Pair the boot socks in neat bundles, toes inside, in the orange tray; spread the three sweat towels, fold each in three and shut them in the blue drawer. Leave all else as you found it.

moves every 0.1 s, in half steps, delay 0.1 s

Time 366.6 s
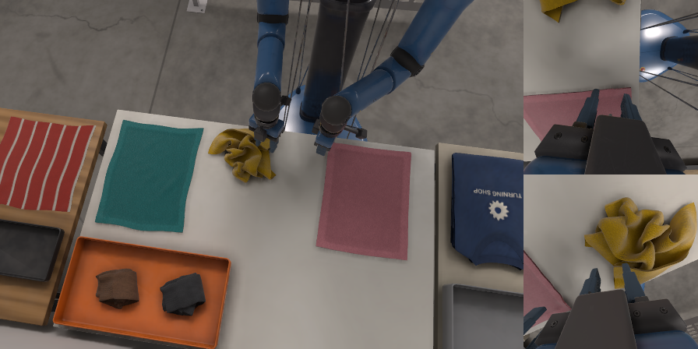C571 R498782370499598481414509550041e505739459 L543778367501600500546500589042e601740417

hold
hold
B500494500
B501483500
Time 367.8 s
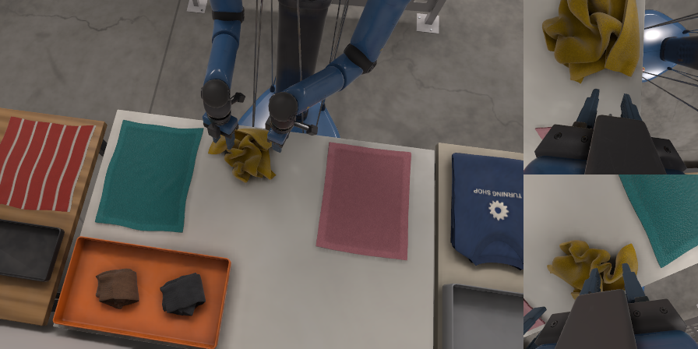C571 R459782374499598481414509550041e467739463 L505778371501600500545500589042e564740422

B502476500
B501487500
hold
hold
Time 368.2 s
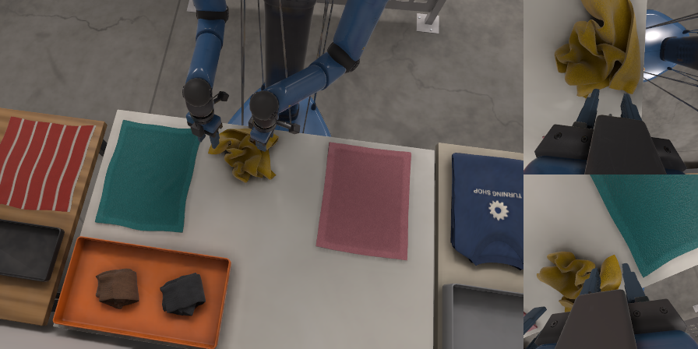C571 R452782374499598481414509550041e459739463 L498778372501600500545500589042e556740422

hold
hold
hold
hold
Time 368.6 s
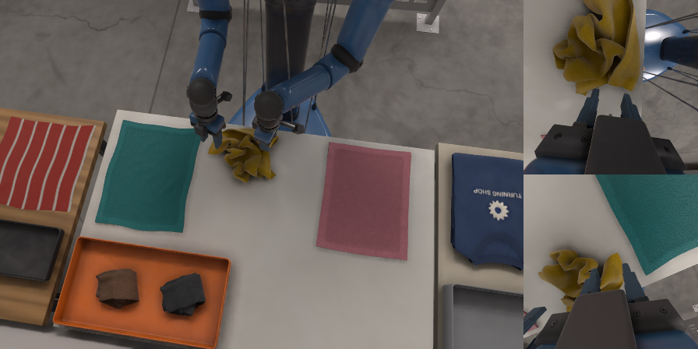C571 R454782374499598481414508550041e460739463 L499778372500600500545500589042e557740422

R496512501502496500491 L496508501501502498481 B500500500
R498522500506490499500 L499516502505504497500
R500532498509484496500 L499524504509506496500
R498540499509480496500 L500530506511508495500
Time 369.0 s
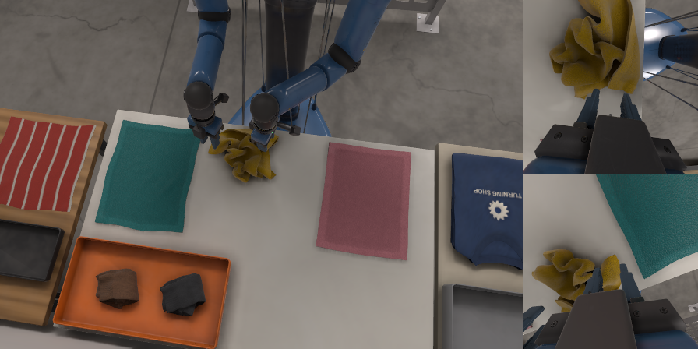C571 R453787374502599486410508542032e460739461 L498783373503600505548494587023e556740421

R494546500509480496500 L495532505511508495500
R492544500511480495500 L493530506509506494500
R494534500509484496500 L493524506507506494500
R496522499506490499500 L497516505505504497500
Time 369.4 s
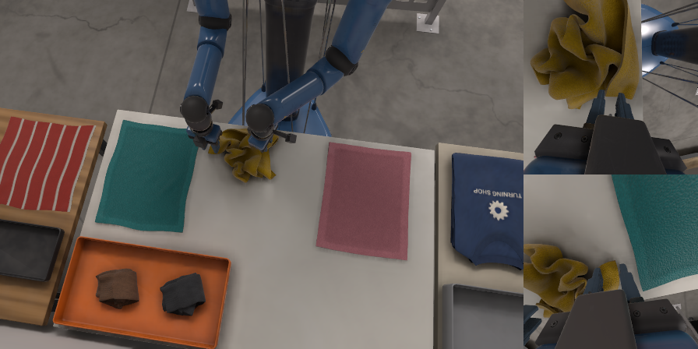C571 R452796374507600493405509531032e460740457 L497788374508599511552487585023e553739419

R500510500502494500500 L500508502
hold
hold
hold
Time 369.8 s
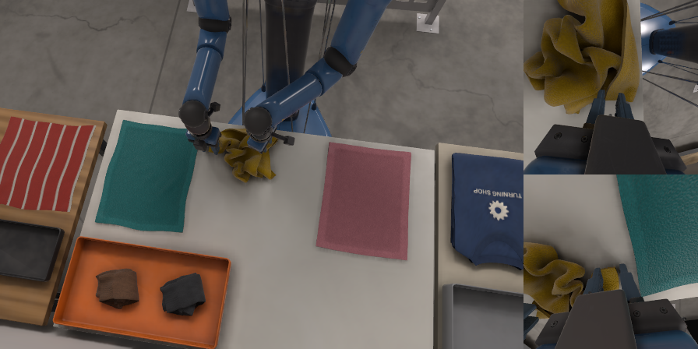C571 R452797374507600494405508529032e460740456 L497790374508599512552486584023e553739418

R499504502 L497500495
R497508503 L494504491
R499508502 L494508493
R500508500 L500512498
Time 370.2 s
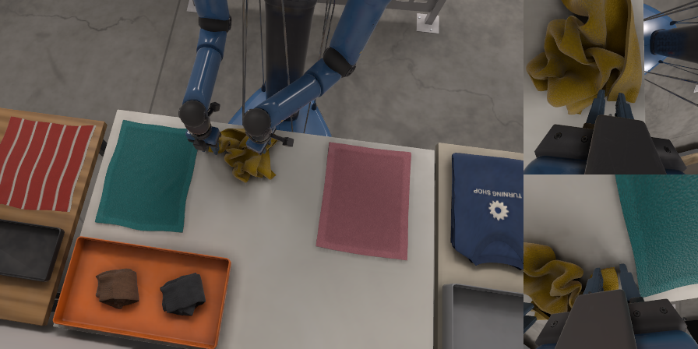C571 R451799374507600494405509529032e461740456 L496791373508599512552486584023e552739418

R500506500 L502514500
R500504500 L502512500
L500506500
hold
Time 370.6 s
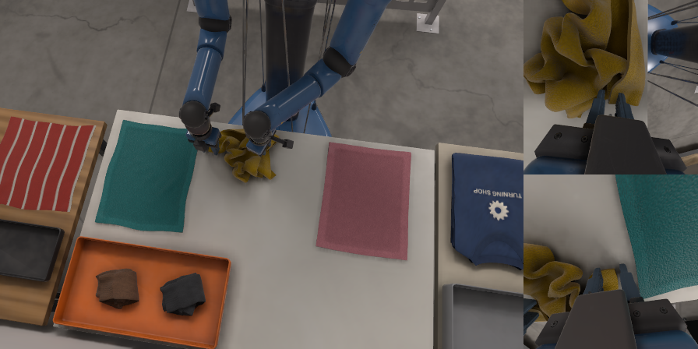C571 R451799374507600494405508529032e460740456 L496793373508599512552486584023e552739418

hold
R504504499500500500494 L500500502509500496494
R506504499 L501502504515500492500
R508504498 L503500503511500493500
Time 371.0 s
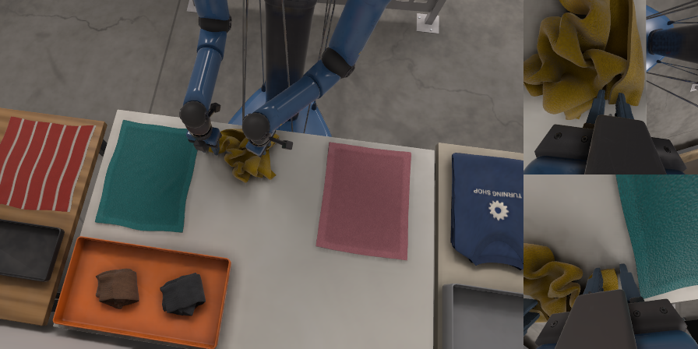C571 R451799374507600495405508529033e460740456 L496793373512598518552479583022e550738416

R512502497 L503498505
R516502496 L506498507500500500494
R512502497500500498494 L506498507
R510502498 L503498505500500500497
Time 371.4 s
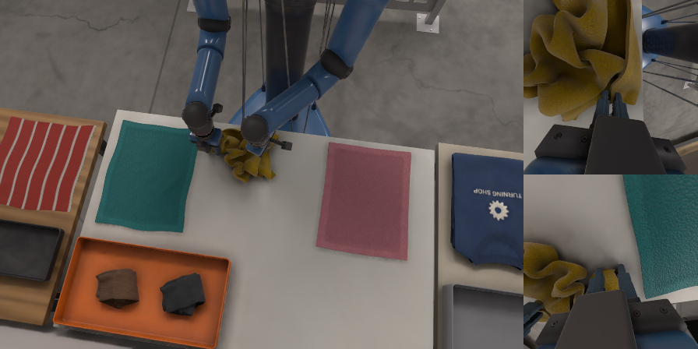C571 R454799373508600494405509529020e460740456 L497793375512597519551478583006e550738416

R506502499500500498494
R504502499 L500500500500500500497
R502502500500500498495
hold
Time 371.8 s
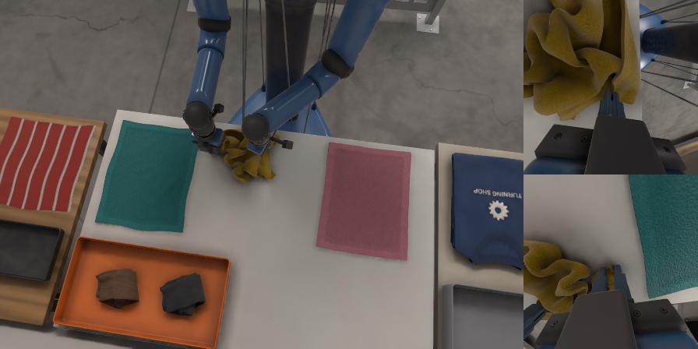C571 R455799373509599494405511529010e460740456 L498793375512597519551478583003e551739416

R500502500500500500497
hold
R498502500500500500497 L498500500502500500504
hold
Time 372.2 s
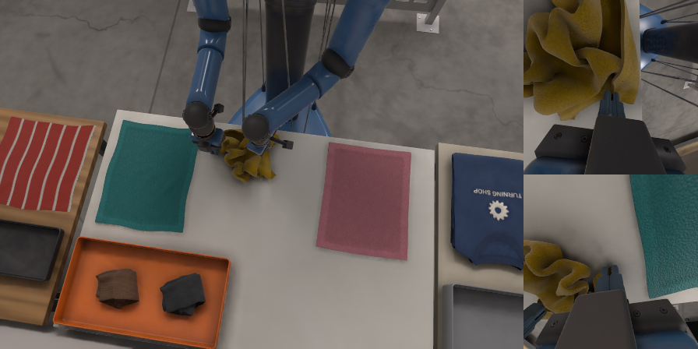C571 R455799373509599494405511529003e460740456 L497793375512597519551477583003e550739416

hold
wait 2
R500504500500500502504
hold
hold
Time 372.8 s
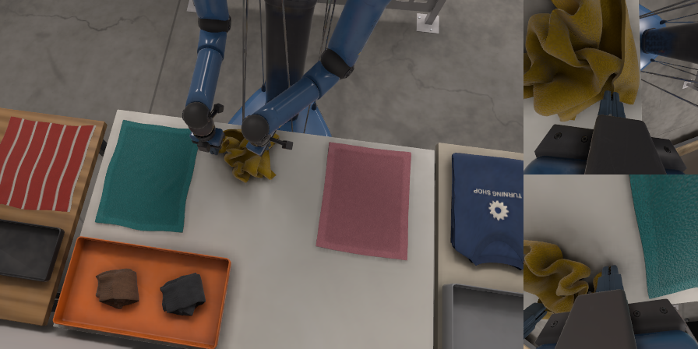C571 R455799373509599494405510529003e460740456 L497793375512597519551477583003e550738416

R500490500496508501490 L501486498493498504490
R500474498492516502500 L503472497485496508500
R500458498490524501500 L505460495478494512500
R500446498488528501500 L506452492473492515500
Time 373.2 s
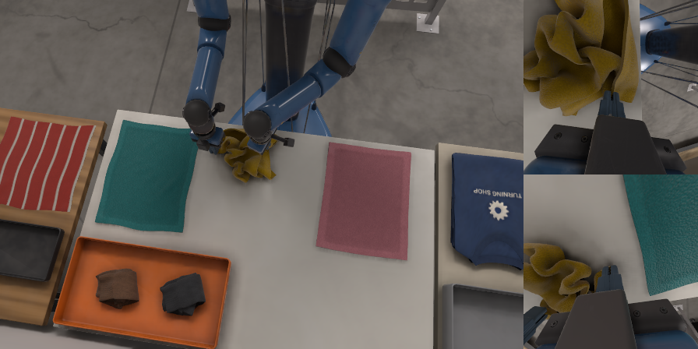C571 R455795373508599490407511536003e460740459 L498789374508599512551486585003e554740420

R499442496486530501500 L506448490471490516500
R499444494488532501500 L507448486473490515500
R499444488487532497500 L508448482478492512500
R500444484488530493500 L508448473481492507500
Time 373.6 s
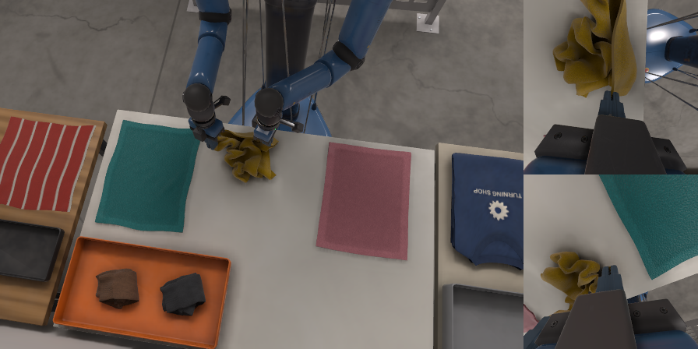C571 R454782372503598478418515556002e460739463 L499777372496600491545510589002e561741426

R500442477487530491500 L508448467481492507500
R501442471487530489500 L509448461481492507500
R501442465487530489500 L511448454481492507500
R500442461485530491500 L512448450481492507500
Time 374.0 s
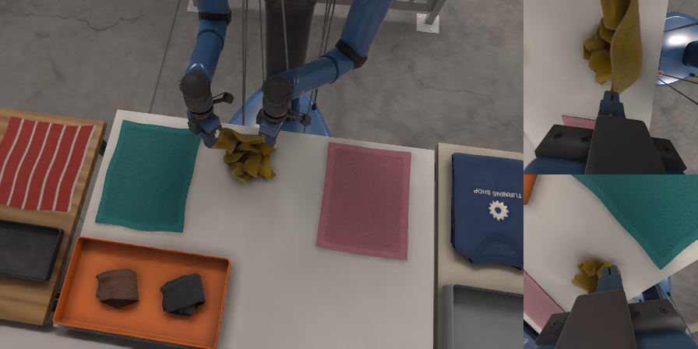C571 R455769366504595468435527571002e460740459 L501765364492597477538524589002e561741425

R501444456485530491500 L511450446481492507500
R502444452487530491500 L512450443483490506500
R502446452487530491500 L511452444483490506500
R502448450487530491500 L510452442481492507500
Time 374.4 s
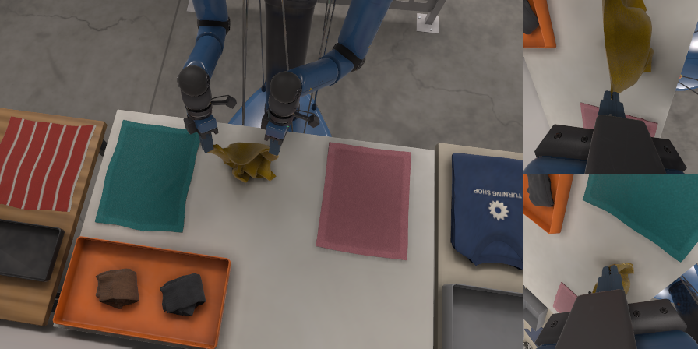C571 R455756356502591458454539580002e459741450 L504754351489593464531538587002e558740422

R502448450487530491500 L510452440481492507500
R502448452485530491500 L508450442481492507500
R502448452488526493500 L509452444484494504500
R502448450490518492500 L507452445488494503500
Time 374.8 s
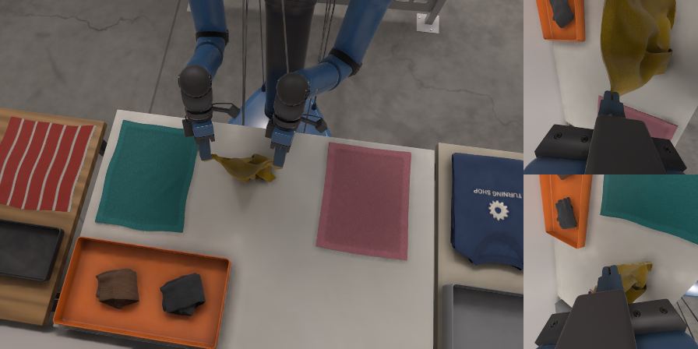C571 R456743344497585448478550584002e459740439 L506742337487586450523552582002e555739416

R499450449492514494500 L506452443490494502500
R499452449493512496500 L504454441492496502500
R501452446493510496500 L504456441494496501500
R501452446493510496500 L506454443494496501500
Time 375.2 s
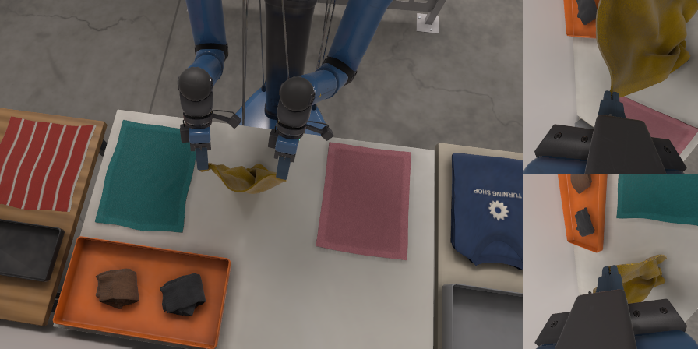C571 R456732332495582444488556582002e459738424 L507732324487583445520556580002e549736405

R500452444493510496500 L504454443494496501500
R500454444493508496500 L504456441494498501500
R500456444495508495500 L503456439492498502500
R500456442494510493500 L501456440492496502500
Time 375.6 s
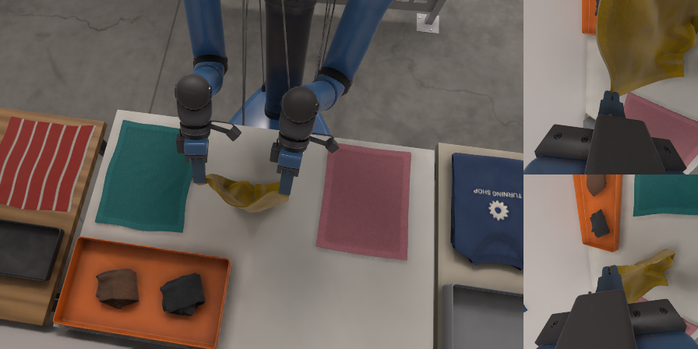C571 R456722319494580440496560580002e459733410 L508722311488580441517560578002e544731394

R499456440493510496500 L501458440494496501500
R499458438493510496500 L501460440494496501500
R499460438493510496500 L503460439494496501500
R499460438493510496500 L501460440492496502500
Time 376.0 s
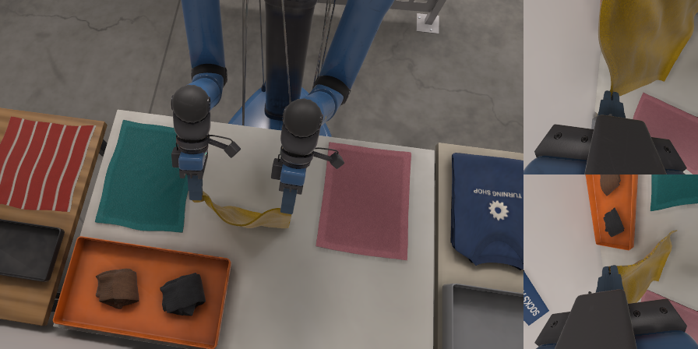C571 R455713305492577437504563577002e459726397 L509713297489578438515563576002e541724383

R501460438493510496500 L501460440492496502500
R499462440493508496500 L500464442494498501500
R500472452495506497500 L498472453496498501500
R500480469495506497500 L500480469496498501500
